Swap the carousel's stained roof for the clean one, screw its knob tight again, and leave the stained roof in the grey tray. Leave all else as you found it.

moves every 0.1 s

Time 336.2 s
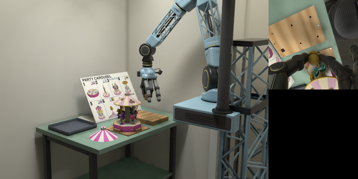C511 R519610760500600499539499408019t500478675i530598675m500521677r470595677e590455724

R507534541501508500500
R503536541501508500500
R500536539501507500500
R498536533501507500500
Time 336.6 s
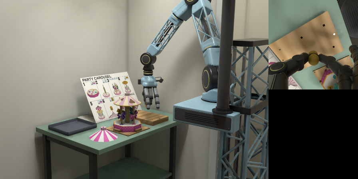C511 R520626777500600499529499404019t500478675i530598675m500521677r470595677e586466741

R497535525501507500500
R497530514501508500500
R498524505502508500500
R499516500502507500500
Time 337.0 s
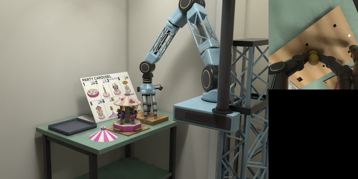C511 R519638782500600500517500402019t500478675i530598675m500521677r470595677e580474750

R499508499501506500500
R500503500500504500500
hold
hold
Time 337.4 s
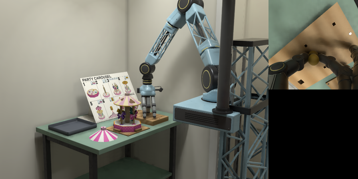C511 R519639782500600500513500401019t500478675i530598675m500521677r470595677e578475750

R499500500500501500500t500513495i500499500m500479492
Rt500504499m500493498
R500501500t500499500i500501500m500500501
R500501500i500501500m500501500
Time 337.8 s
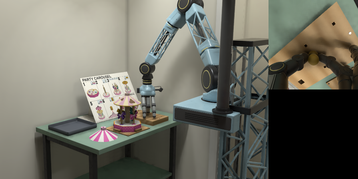C511 R519639782500600500512500401022t500477675i530598675m500522678r470595677e578475750

Rt500499500
Rm500501499
R500499500t500497500m500502500
R500497500t500492500i500509495m500507500r500510495
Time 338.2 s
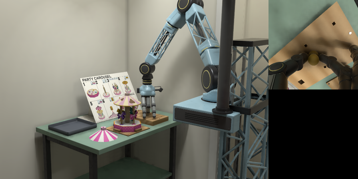C511 R519639782500600500512500401026t500475675i530598675m500524678r470595677e578475750

R500491500t500489500i500515491m500509500r500517491
R500484500t500492500i500519487m500507500r500521487
R500474499i500517488r500519487
R501465498i500512490r500513490
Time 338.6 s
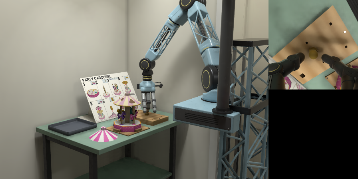C511 R519631782500600500512500401043t500466675i530619662m500532678r470618663e581471747

R501456491499500500500i500508494r500509493
R502452482
R502454471i500503498r500503497
R501459462
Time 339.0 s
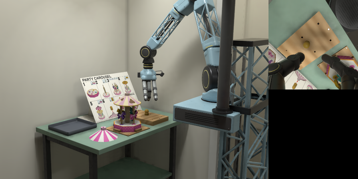C511 R520611773500600500512500401043t500466675i530625657m500532678r470624658e588460733

R497465456
R492469453498500500500
R485472452
R480473453
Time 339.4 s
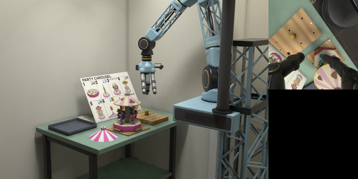C511 R516598753500600499512499401043t500466675i530623658m500532678r470624657e590451714

R474474456i500502498
R469475460498500499500
R462477465
R457482470498499500500
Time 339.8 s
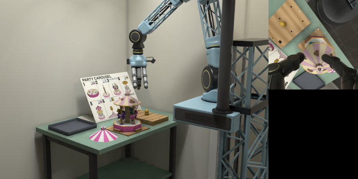C511 R502587737501600498512498401043t500466675i530623659m500532678r470624657e588447704

R457496476
R462510483
R477522491
R492526496499500501500
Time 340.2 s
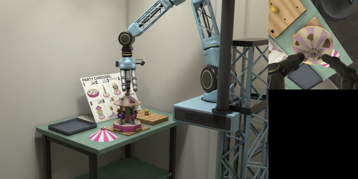C511 R489592730501600497512497401043t500466675i530623659m500532678r470625657e578452711

R500521499499500501500
R500514500499500501500
R500507500
hold
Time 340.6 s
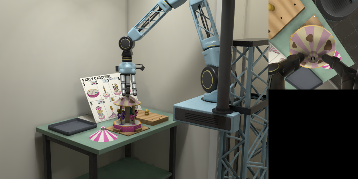C511 R489598730501600496512496401043t500466675i530623659m500532678r470625657e576454715

hold
hold
R501500500t500501500i500502498m500499500
R501499499500501500500t500504500m500495500
R501499499t500508500m500492500
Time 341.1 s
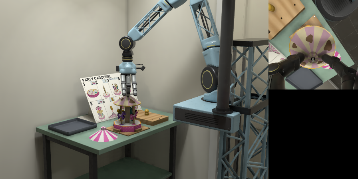C511 R489597730500600496512496401041t500466675i530622659m500531678r470625657e576454715

Rt500511500m500490500
Rt500508500m500494500
Rt500502500i500502498m500496499r500499501
Rt500504498i500499501m500491497r500494505
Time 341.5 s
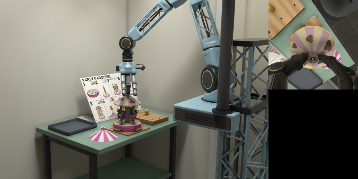C511 R489597730500600496512496401026t500474676i530622660m500523678r470624657e576454715

R500499500t500508497i500495504m500486495r500493506
R500493500i500492506r500492506
R500485500t500509498i500491507m500487496r500492506
R500475500i500492506r500492506
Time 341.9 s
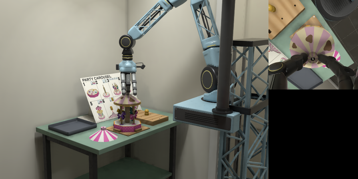C511 R489594730500600496512496401023t500475675i530614665m500521677r470616664e577452713

R500466500i500492505r500492505
R497456500i500495503r500492505
R491453499t500508497i500496502r500492505
R474465500i500494503r500492505
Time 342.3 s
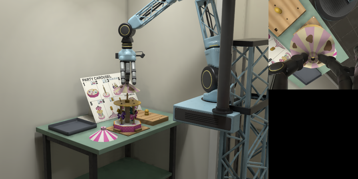C511 R488577730500600496512496401023t500475675i530607671m500521677r470606670e583448704

R457482500i500494504r500492505
R447500501i500493503r500492504
R446511500
R447518499
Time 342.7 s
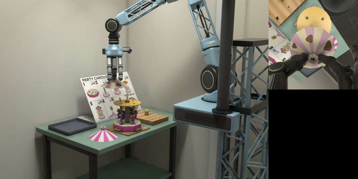C511 R471573730501600496512495401023t500475675i530600674m500521677r470598675e570455715

R448522500i500496502r500497501
R449524500
R450525500
R450526499
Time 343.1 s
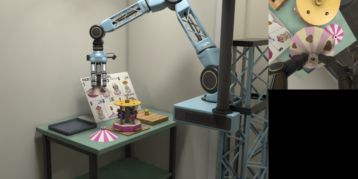C511 R449582729502600495512495401023t500475675i530595676m500521677r470595676e551468725

R451529499
R454531499
R456534500
R458537500
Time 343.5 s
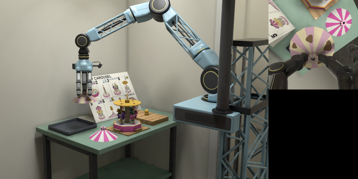C511 R426596729502600495512495401023t500475675i530595677m500521677r470594676e532483729

R462541500
R468544500
R475545500
R483541500e480529505
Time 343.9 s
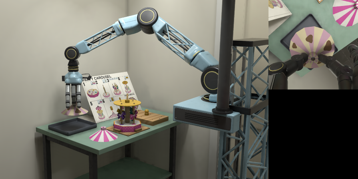C511 R412614728502600495511495401023t500475675i530595677m500521677r470594676e518499730

R490535500501499501500
R496525500
R498516500
R500508500500500501500
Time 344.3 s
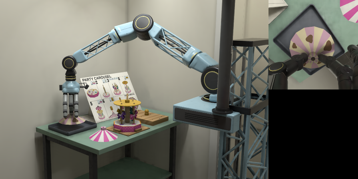C511 R409625728501600496512496401023t500475675i530595677m500521677r470594676e513506731

hold
hold
hold
R501507502
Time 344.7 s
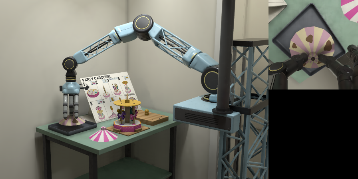C511 R409627728501600496512496401023t500475675i530595677m500521677r470594676e513506731

R501514503
R501520503
R501521501
R501516500
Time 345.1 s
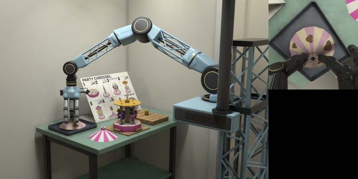C511 R410634729501600496512496401023t500475675i530595677m500521677r470594676e511510732

R500509500
R500503500
hold
hold
Rt500504499m500493498
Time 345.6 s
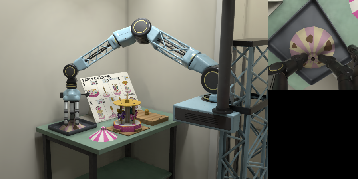C511 R410637729501600496512496401023t500475675i530595677m500521677r470594676e511511732

R500500500500501500500t500501500m500499500
Rt500499500m500501500
hold
R500499500t500499500m500501500
R500497500t500499500m500501500
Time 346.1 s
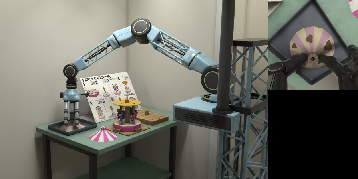C511 R410637729501600496511496401026t500474675i530595677m500523678r470594676e511511732

R500492500t500495500i500502499m500505500r500502499
R501486500t500491500i500516491m500509500r500515492
R503478498t500493500i500517491m500507500r500520489
R506472496i500516490r500517490
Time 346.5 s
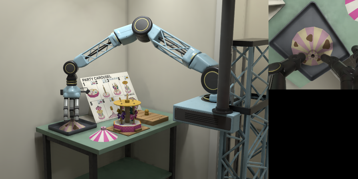C511 R410632729501600496511496401037t500468676i530602673m500529678r470602673e513508732

R516470488i500516489r500514490
R527473481i500513490m500501500r500512491
R535479475i500510492
R538485473r500506495
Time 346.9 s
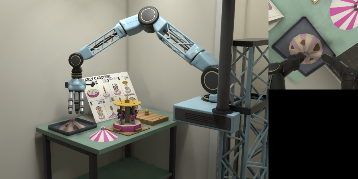C511 R420620722500600496512496401043t500466676i530622660m500532678r470622659e521494729

R540489472i500503497
R540491471
R540494471i500503497
R540496471499499499500i500504496
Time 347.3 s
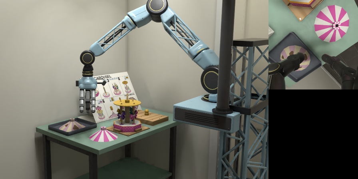C511 R438616710500600496511496401043t500466676i530622660m500532678r470624657e532480724

R541499472
R539503473
R532509476
R524513482i500503497
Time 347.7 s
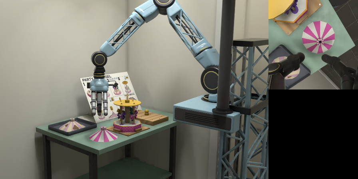C511 R454617699500600496512496401043t500466676i530622660m500532678r470624657e539471718

R515515490
R507514495
R502509499
R501503500
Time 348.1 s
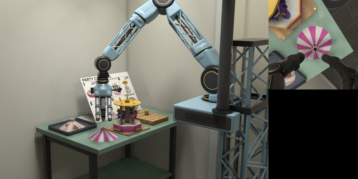C511 R458623696501600496512496401043t500466676i530621660m500532678r470624657e538472718

Ri500503497
hold
R500501500
R501506497i500503497
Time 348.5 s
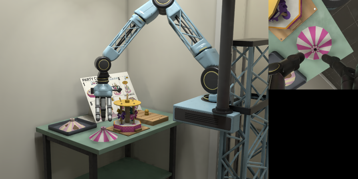C511 R458623696501600496512496401043t500466676i530620661m500532678r470624657e538472718

R501512494
R501520493i500503497
R501525494i500503497
R501524497i500503497
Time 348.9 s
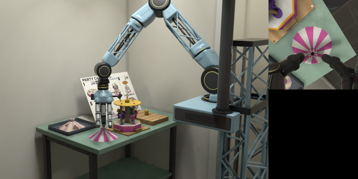C511 R459632693501600496512495401043t500466676i530618663m500532678r470624657e533475718

R501520499i500506494
R500513500
R500508501
R500503500
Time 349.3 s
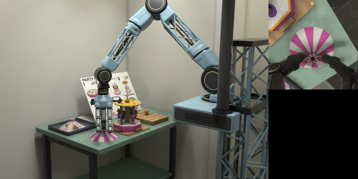C511 R459637693501600496512495401043t500466676i530619662m500532678r470624657e529479718

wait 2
R500500500
Rt500501500m500499500
Rt500505500m500495500
R500500500500501501500t500508500m500492500
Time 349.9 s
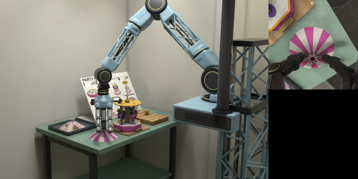C511 R459637693501600496512496401041t500467676i530619662m500531678r470624657e529479718

Rt500511500m500489500
Rt500501500m500499500
Rt500504499i500505496m500494498r500498502
Rt500501499i500506495m500497499r500500501
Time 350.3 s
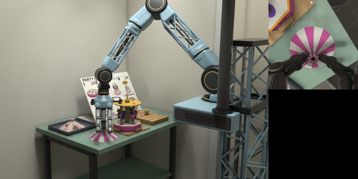C511 R459637693500600496511496401028t500473676i530619662m500524678r470624657e529478718

Rt500506499i500503497m500491498r500496503
R500499500t500509498i500497502m500488497r500493506
R500493500t500510498i500492507m500486496r500490508e505498504
R500485500t500509497i500492506r500493505e509494503
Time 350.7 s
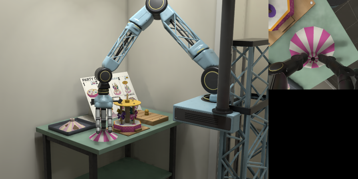C511 R459636693500600496511496401023t500475675i530619662m500521677r470615665e530478718

R500476501t500509497i500492506m500486495r500495503
R500468501i500492506r500498501
R501457501i500492505r500501499
R502450501i500492505r500503498
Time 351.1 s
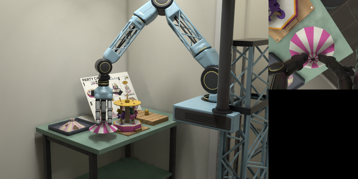C511 R459623693500600496511496401023t500475675i530609669m500521678r470604673e538471717

R502447502
R502448503i500494503
R503448504
R505447504i500495503
